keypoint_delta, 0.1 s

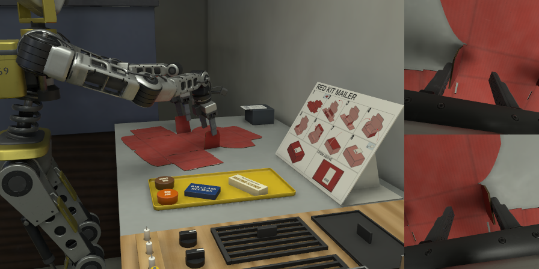R 24 386 1395, 18 95 25, 47 13 -87, 66. L -79 388 1581, 19 98 -5, 47 -14 -87, 66. Base. Camera 465, 0 28 96, 100 1 0

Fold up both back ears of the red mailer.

R491506516494490513488503523 L508507484508490487514503477 B500500500
